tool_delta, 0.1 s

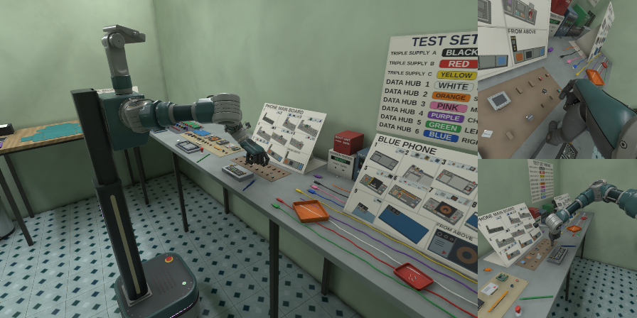R 62 519 1136, 5 100 0, 84 -4 -54, 32, tips 16 14 110, 16 80 112, 6 43 75, -10 40 66, -21 39 59. Base. Camera 565, -2 39 92, 100 5 0

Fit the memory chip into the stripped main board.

R519539505500501500486t501511496i501490496m500500501r500500500l500500500 B500500500
